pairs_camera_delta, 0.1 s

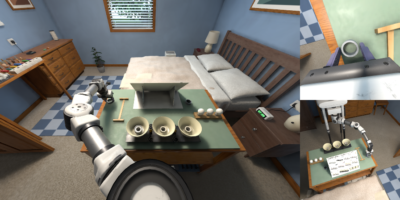R -356 4 879, 1 53 85, 100 2 -2, 59. Base. Head 0 45. Camera 657, 0 -71 -71

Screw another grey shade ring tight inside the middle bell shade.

position x=+0 y=+0 z=+0 grip=-40 | base forward=+0 left=+0 turn_left=+0.0
